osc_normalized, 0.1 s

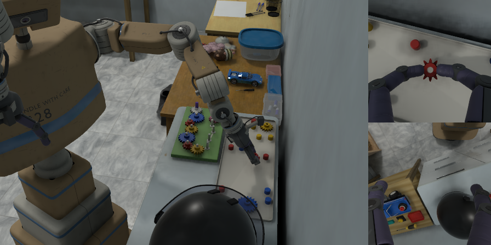R 344 -278 357, 0 0 -100, 0 100 0, 126, tips 0 -74 146, 0 74 147. L 594 331 38, 41 34 -85, 64 -77 0, 15, tips 0 17 130, 0 -15 131. Base. Camera 921 -544 856, -45 66 -60, 83 56 0

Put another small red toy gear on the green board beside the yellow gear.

[0.000, 0.000, 0.000, 0.000, 0.000, 0.000, -1.00, 0.000, 0.000, 0.000, 0.000, 0.000, 0.000, -0.142, -0.018, 0.049, 0.000, -0.005, 0.026, 0.99, 0.000, 0.000, 0.000, 0.000, 0.000, 0.000, 0.000, 0.000, 0.000]
